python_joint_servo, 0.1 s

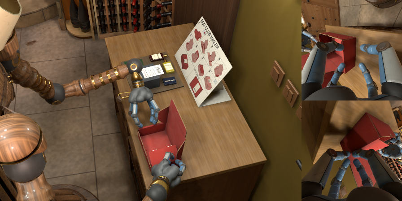R joints 91 45 -116 115 63 -36 -45, 626 -159 886, 55 64 -53, 9 58 81, 22, tips 0 -21 179, 18 -2 178, 0 20 179, -21 0 179. L joints 52 22 -57 96 64 -99 -30, 609 118 859, -6 -69 -72, -66 57 -49, 77, tips 0 49 179, 48 2 178, -1 -48 178, -49 0 179. Torso joints 411. Base. Camera 224 -901 2329, 24 59 -77, 93 -38 0
right.servo_j([1.593, 0.792, -2.016, 2.006, 1.092, -0.632, -0.785])
right.gripper.move(0.022)
right.move_thumb(0.000, -0.021, 0.179)
right.move_index(0.018, -0.002, 0.178)
right.move_middle(0.000, 0.020, 0.179)
right.move_ring(-0.021, 0.000, 0.179)
left.servo_j([0.904, 0.376, -0.998, 1.670, 1.110, -1.735, -0.532])
left.gripper.move(0.077)
left.move_thumb(0.000, 0.049, 0.179)
left.move_index(0.048, 0.002, 0.178)
left.move_middle(-0.001, -0.048, 0.178)
left.move_ring(-0.049, 0.000, 0.179)
torso.move(0.411)
base.move(0.000, 0.000, 0.000)

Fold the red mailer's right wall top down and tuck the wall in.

right.servo_j([1.615, 0.707, -2.020, 2.084, 0.782, -0.760, -0.604])
right.gripper.move(0.021)
right.move_index(0.021, 0.002, 0.180)
right.move_middle(0.000, 0.021, 0.179)
left.servo_j([0.901, 0.368, -1.015, 1.675, 1.070, -1.726, -0.527])
left.gripper.move(0.076)
left.move_index(0.046, 0.007, 0.179)
left.move_middle(-0.004, -0.047, 0.179)
torso.move(0.410)
